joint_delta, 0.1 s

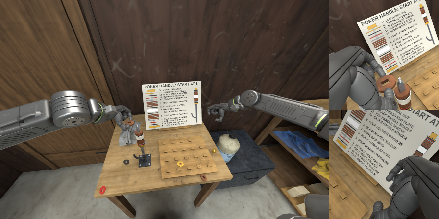R joints 109 78 -118 93 118 -44 -7, 522 -369 202, -9 33 -94, 97 26 0, 26, tips 13 13 91, 13 66 92, 5 37 62, -8 34 56, -18 33 50. L joints 96 51 -85 126 72 -59 78, 465 51 306, -8 -43 -90, -98 21 -2, 14, tips 14 -18 91, 15 -52 92, 5 -37 53, -9 -36 47, -18 -35 43. Torso joints 719. Base. Camera 137 -18 621, 77 -16 -62, -21 -98 0

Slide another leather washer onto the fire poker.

R500500500500500500500501t500500500m500500500r500500500l500500500 L495502498496490500506486t500498498i501506497m500500500r500500500l500500501 B500500500
